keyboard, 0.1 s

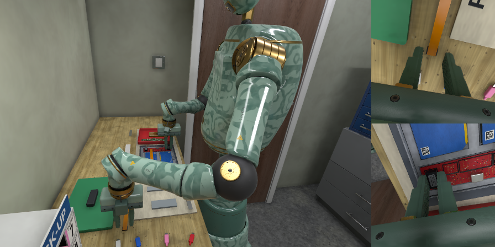R -57 515 873, 0 100 0, -98 0 -18, 13. L -152 518 419, 0 100 0, 98 0 20, 28. Base. Camera 549, 3 40 92, 100 -6 0

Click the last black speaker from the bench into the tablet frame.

R> x6
